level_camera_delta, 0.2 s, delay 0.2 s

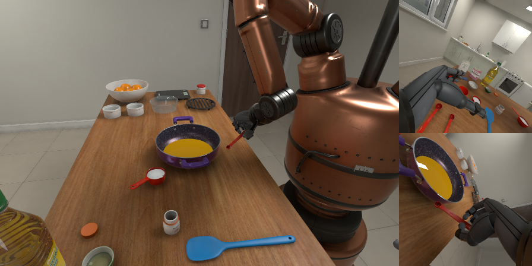R 150 363 636, 11 96 27, -56 -16 81, 4, tips 14 26 90, 15 48 92, 5 37 56, -8 35 50. L 270 291 152, -79 18 59, 60 0 80, 81, tips 13 10 103, 18 -89 104, 3 -89 105, -11 -90 102. Camera 501, 1 49 87, 100 -2 0

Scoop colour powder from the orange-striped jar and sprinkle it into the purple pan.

R459470472508469487496t500503499i501498498m500500500r500500500 L500500500
